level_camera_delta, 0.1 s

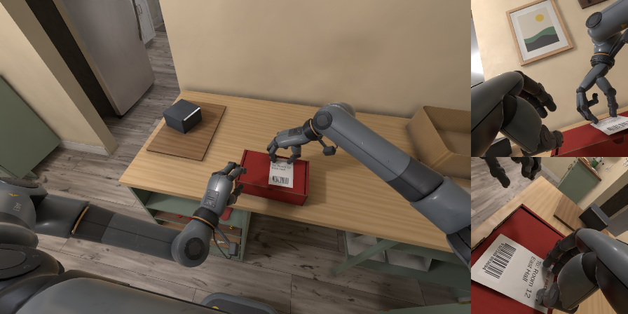R 158 522 429, -1 100 0, -96 -1 30, 32, tips 15 22 123, 26 71 124, 6 71 125, -13 40 67. L 14 481 320, 50 52 69, -2 81 -59, 31, tips 16 -23 123, 26 -70 125, 6 -70 125, -13 -40 66. Base. Head 12 50. Camera 1409, 0 77 64, 100 0 0

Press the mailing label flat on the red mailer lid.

R502506500500501500502t500499501i500500499m500503501r500500501 L456500519502504514501t500500500i500500500m500500500r500500500 B500500500
